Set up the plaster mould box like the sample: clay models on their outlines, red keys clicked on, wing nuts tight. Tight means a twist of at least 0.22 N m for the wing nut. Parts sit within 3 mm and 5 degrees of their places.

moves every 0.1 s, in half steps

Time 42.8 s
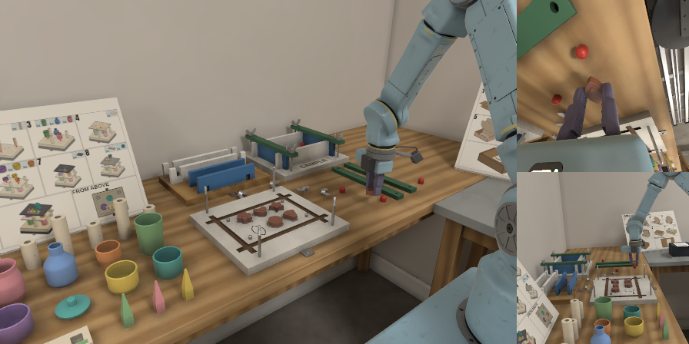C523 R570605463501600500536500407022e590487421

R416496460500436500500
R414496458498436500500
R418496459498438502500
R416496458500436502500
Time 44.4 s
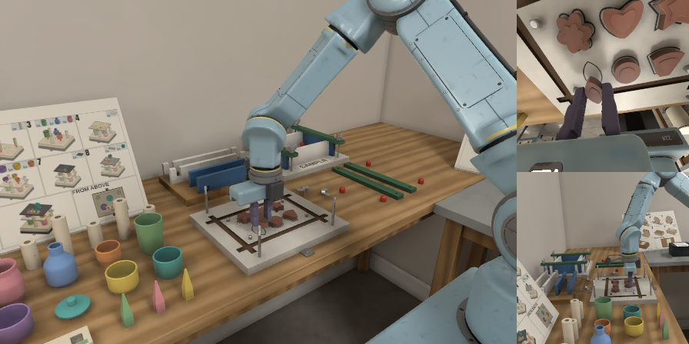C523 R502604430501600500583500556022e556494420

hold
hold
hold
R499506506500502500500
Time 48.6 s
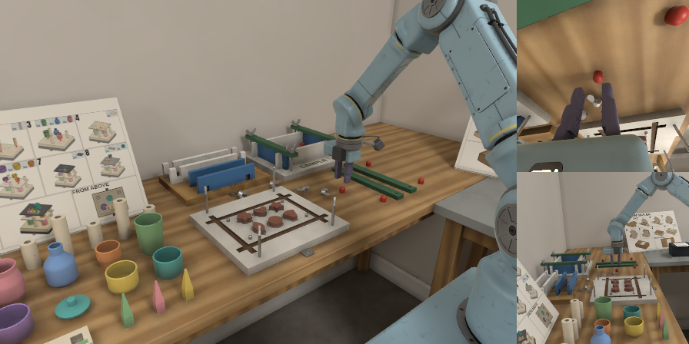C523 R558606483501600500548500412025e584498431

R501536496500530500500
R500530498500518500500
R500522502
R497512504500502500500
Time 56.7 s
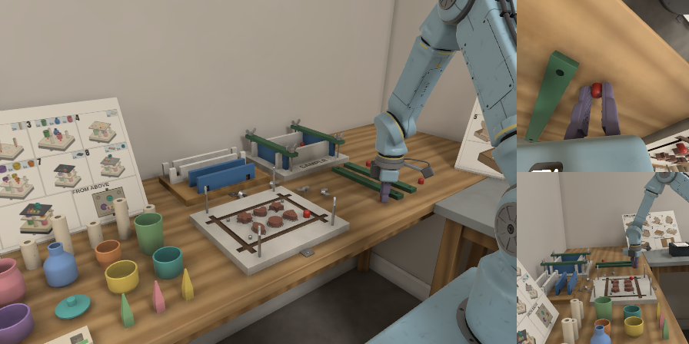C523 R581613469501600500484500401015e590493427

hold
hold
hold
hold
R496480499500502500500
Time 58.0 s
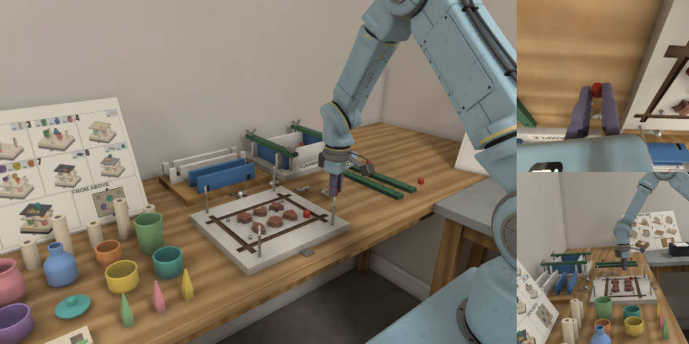C523 R543606465501600500433501425015e562490418

R387494485500550500500
R387494485500550500500
R391496484500546502500
R423504490500534502500
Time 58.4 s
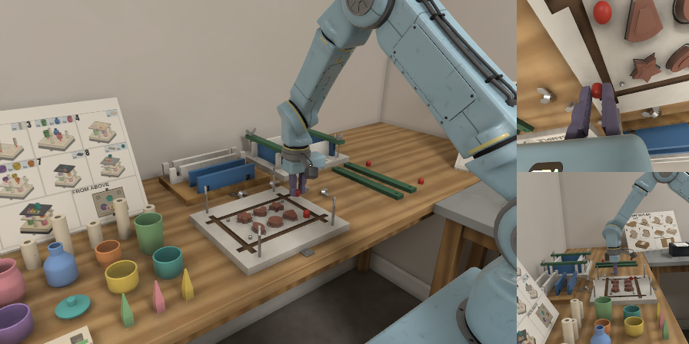C523 R518604462501600500411501455015e544494412

R452512495500522500500
R478508498500510500500
hold
hold
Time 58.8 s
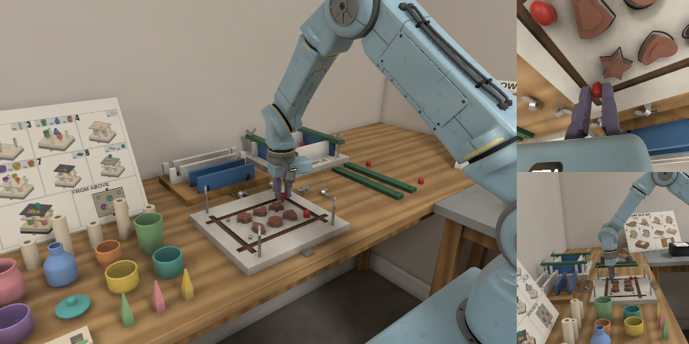C523 R512606461501600500407501464015e540496411

hold
R500502502
R499506506
R499510504
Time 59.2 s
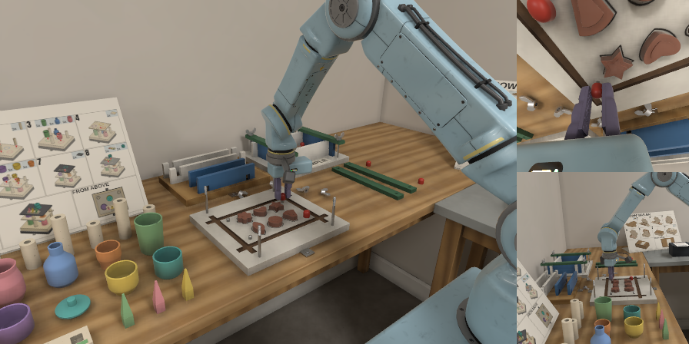C523 R512607462501600500407501464015e539497412

R500510500
R500512500
R500514500
R500512500
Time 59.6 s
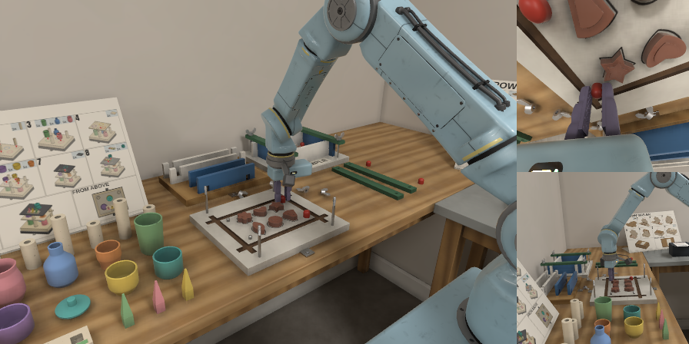C523 R512608462500600500407501464015e539498412

R500512500
R500512500
R500510500
R500504500
R500498500
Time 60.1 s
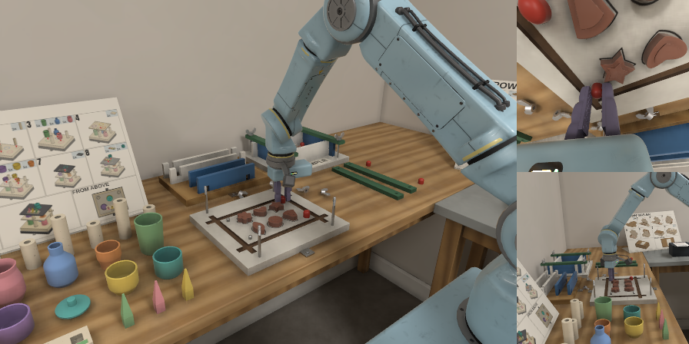C523 R512608462501600500407501464015e539498412

hold
hold
R500498500500502500510
R500498500500502500507
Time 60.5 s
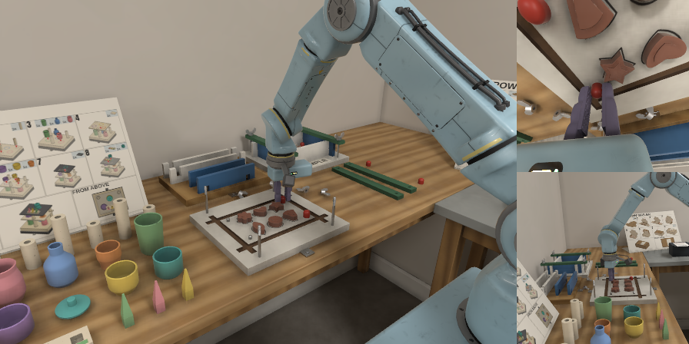C523 R512608462500600500406500465019e539498412

hold
hold
R500492500
R498478500
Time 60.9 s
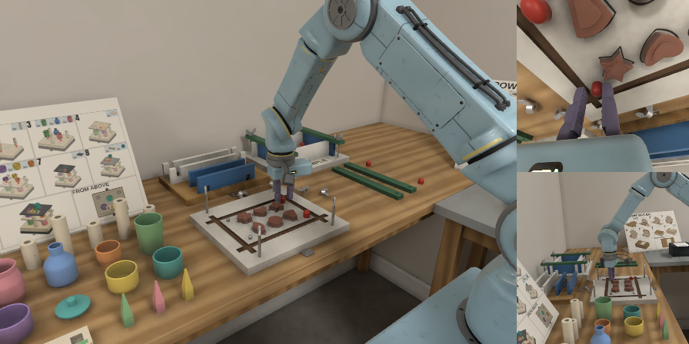C523 R512607462500600500406500465022e539498412

R512470512500494500500
R538472537500488500500
R562482560498482500504
R576492573500478500500
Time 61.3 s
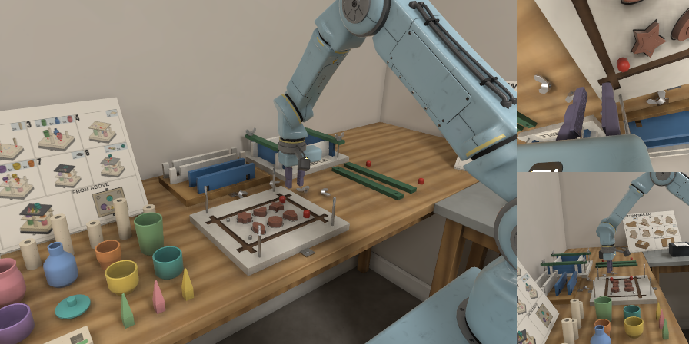C523 R521602471501600500411501455025e546496415

R585498581500474500500
R587498581500474500500
R583498580500476500500
R586500583502474500500
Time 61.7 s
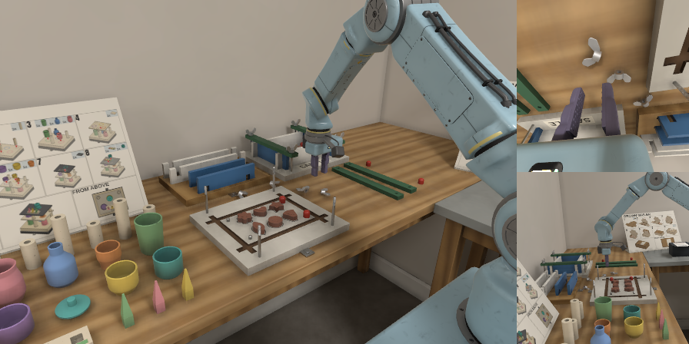C523 R540601489501600500421500439026e558500426

R587500581502474500500
R587498581500474500500
R585498581500476500500
R586500583500476500500
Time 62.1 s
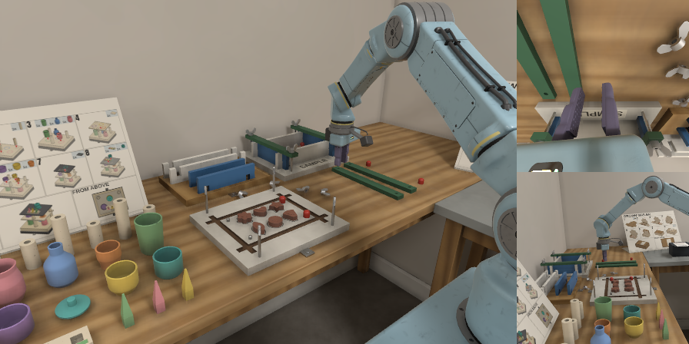C523 R559601507501600500435500424026e571508436

R585500581502474500500
R583500580502474500500
R580498574500478500500
R566500561500482500500
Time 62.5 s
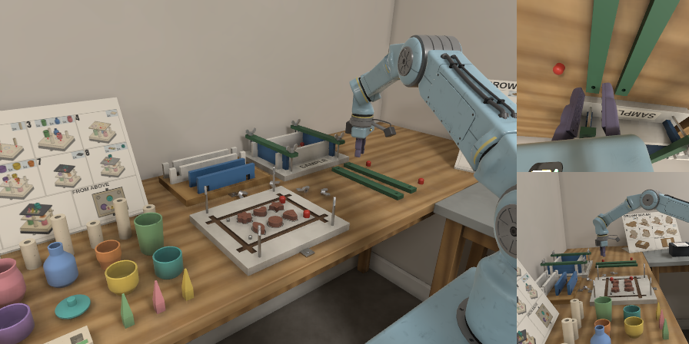C523 R577601523501600499449500414026e583522445

R555500555502482500500
R548506547502486500500
R535518533500490500500
R521518518
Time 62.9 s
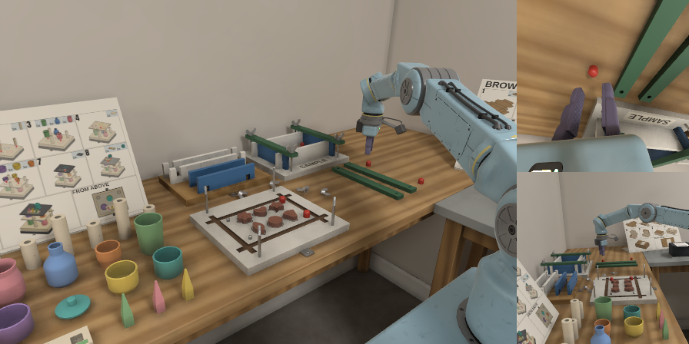C523 R586603532501600500458500409026e588538451

R509512508
hold
hold
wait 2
R502508500500484500500
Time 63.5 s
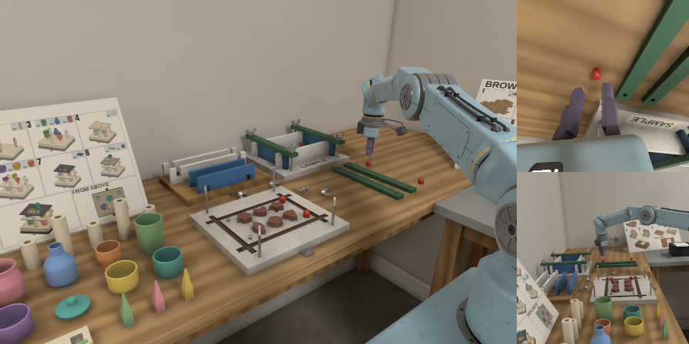C523 R587604532501600500458500409026e589541452

R504518499500468500500
R505530497500464500500
R505536497500470500500
R504532501500482500500
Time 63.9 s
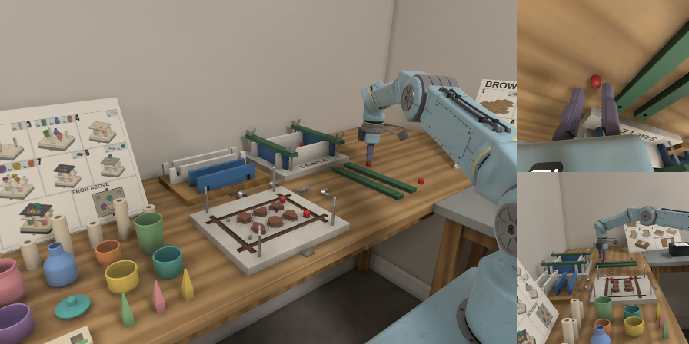C523 R588610532501600500481500402026e590543452

R502522502
R502510502
hold
hold
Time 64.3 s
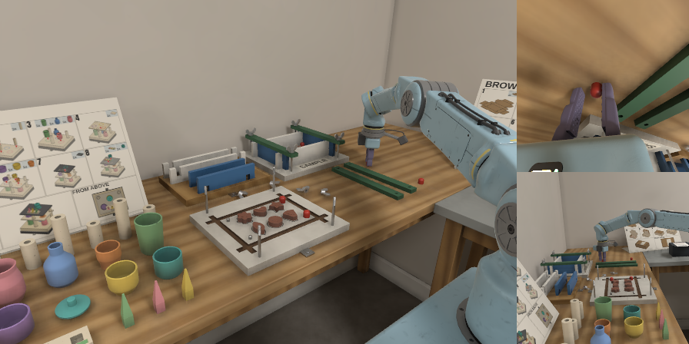C523 R588613532501600500484500401026e590545452

R500500500500500500474
hold
hold
hold
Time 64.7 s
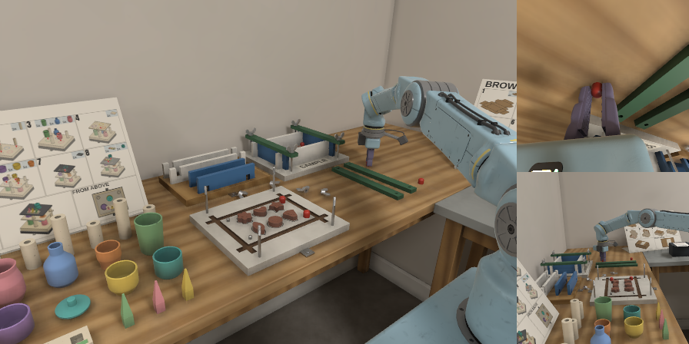C523 R588613532501600500484500401015e590546452

hold
hold
hold
hold
R500480500
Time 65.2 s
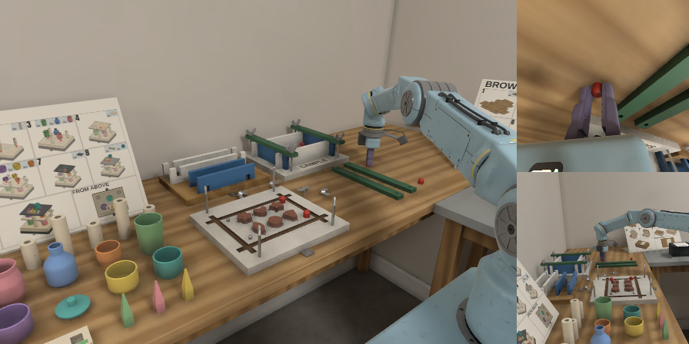C523 R588613532501600500484500401014e590545452

R496458497
R477452480
R456458461
R439470446
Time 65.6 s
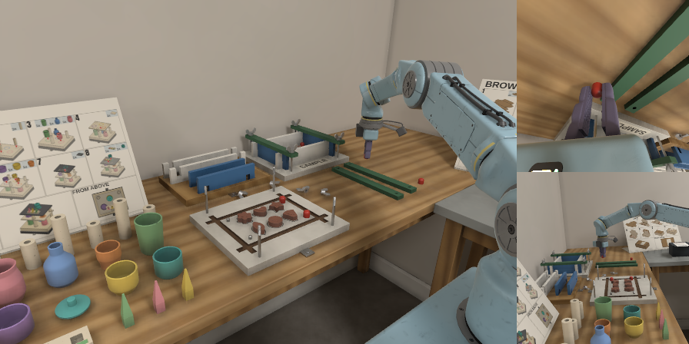C523 R583604528501600500483500401014e588532449

R430488438
R423498431
R420498428
R418500426
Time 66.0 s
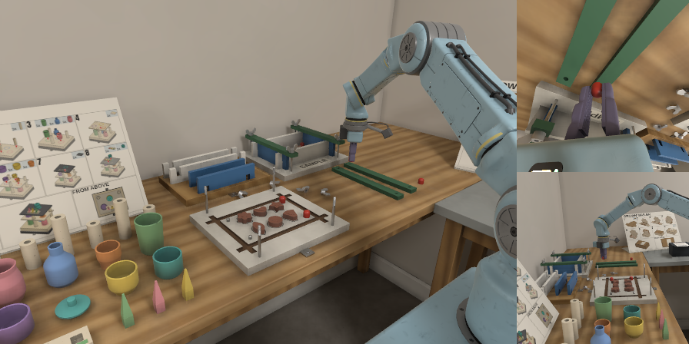C523 R567602513501600500483500401014e581515442

R420500426
R418500426
R418498426
R416500426
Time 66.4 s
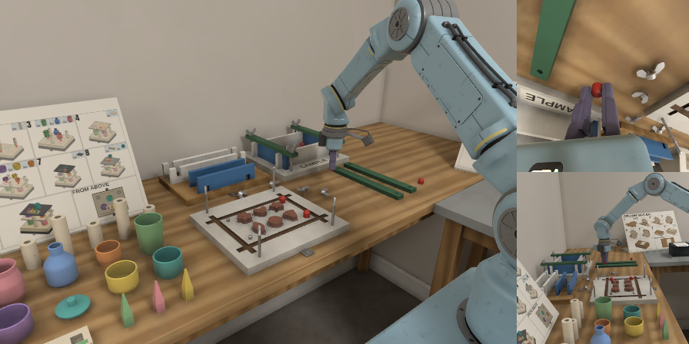C523 R549602497501600500483500401014e571504434

R418500426
R420500426
R418498426
R418498426
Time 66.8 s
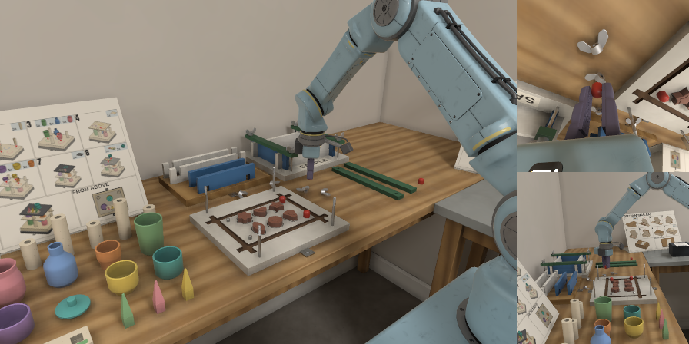C523 R531602481501600500483500401014e561498426

R418500426
R420500426
R420498426
R416498424498498500500
